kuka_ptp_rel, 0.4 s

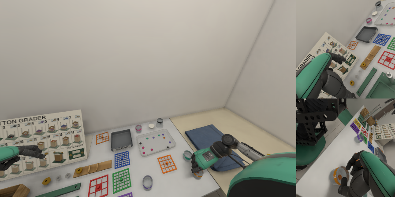R joints -45 50 31 111 96 -74 -100, 248 -389 48, 13 0 -99, 8 100 1, 11, tips 17 29 106, 17 66 108, 6 43 73, -10 40 65, -22 41 58. L joints 114 92 -113 131 81 -53 12, 403 269 251, 1 0 -100, -87 49 -1, 96, tips 15 12 123, 24 -105 124, 6 -106 125, -10 -40 66, -22 -39 60. Torso joints 333. Base. Camera 105 -36 617, 80 -35 -48, -39 -92 2

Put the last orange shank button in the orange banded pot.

R: PTP_REL {A1 2.55, A2 -1.93, A3 -1.45, A4 2.12, A5 -5.27, A6 8.60, A7 16.42}
R: GRIP(11.4)
R: SET_ring({ring_x 0.0, ring_y -0.2, ring_z 0.9})
R: SET_little({little_x -0.2, little_y -1.0, little_z 0.9})
